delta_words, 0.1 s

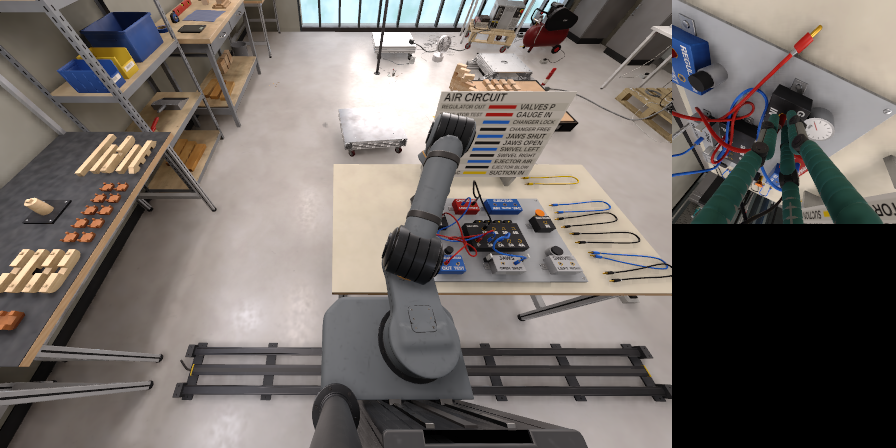R 433 780 545, 38 91 -16, -82 41 39, 15. Base. Head 0 57. Camera 841, 0 84 54, 100 0 0

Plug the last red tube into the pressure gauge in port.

R left 1 down 9 near 3 tipleft 1 close 15 B500500500
